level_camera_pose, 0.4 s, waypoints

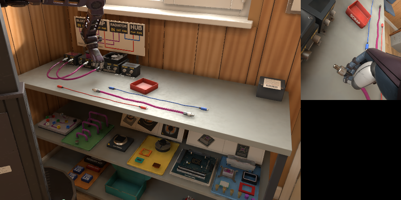R -287 533 1345, -23 96 17, 70 28 -66, 7, tips 12 28 104, 21 47 106, 5 48 105, -8 35 47, -18 35 43. Base. Camera 592, 1 48 88, 100 -2 0
R428633586477596517570528434007t500500500i500500500m500500500r500500500l500500500 B500500500

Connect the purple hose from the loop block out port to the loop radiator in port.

R423636591468594512582534454000t507541475i494476487m499480488r499501499l500499501
